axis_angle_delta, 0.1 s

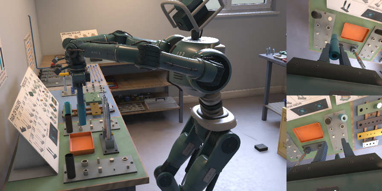R 592 -195 1029, 0 -1 -100, 1 -100 1, 42. L 572 137 1065, 0 0 -100, 1 -100 0, 27. Base. Camera 581 1391 1498, -20 -92 -33, -98 22 -3

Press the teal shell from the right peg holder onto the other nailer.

right position: 3.3 -3.4 -2.3; rotation: -0.65 -0.76 0.07 0.4
left position: -3.2 -2.3 3.5; rotation: -0.31 0.95 0.05 0.4; gripper: 0.1
